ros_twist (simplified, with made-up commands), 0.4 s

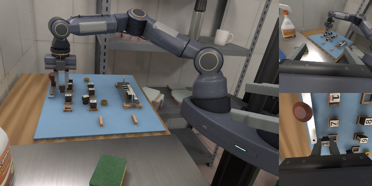R 527 -539 59, 0 0 -100, -92 39 0, 23. L 419 96 262, 22 -96 -18, -96 -25 15, 110. Base. Camera 813 219 416, -62 -66 -42, -76 64 12

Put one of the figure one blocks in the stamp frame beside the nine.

right_twist: {linear: {x: -0.050, y: 0.028, z: 0.060}, angular: {x: 0.00, y: 0.00, z: 0.00}}
right_gripper: {position: 0.018}
left_twist: {linear: {x: 0.000, y: 0.000, z: 0.000}, angular: {x: 0.00, y: 0.00, z: 0.00}}
left_gripper: {position: 0.110}
cmd_vel: {linear: {x: 0.000, y: 0.000}, angular: {z: 0.000}}
